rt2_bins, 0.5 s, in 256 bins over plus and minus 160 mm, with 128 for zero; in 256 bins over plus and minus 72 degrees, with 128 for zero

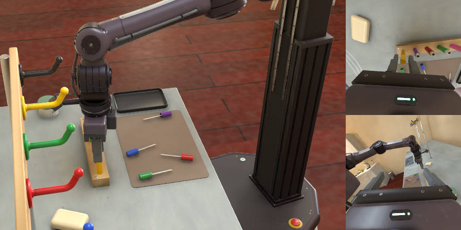R 510 -146 1136, 6 100 -7, 92 -8 -39, 110. L 639 277 869, 0 0 -100, -37 -93 0, 28. Camera 924 1292 1724, -34 -74 -58, -91 40 3

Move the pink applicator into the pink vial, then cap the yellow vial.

0 128 128 128 128 128 128 0 129 128 128 128 128 230 190
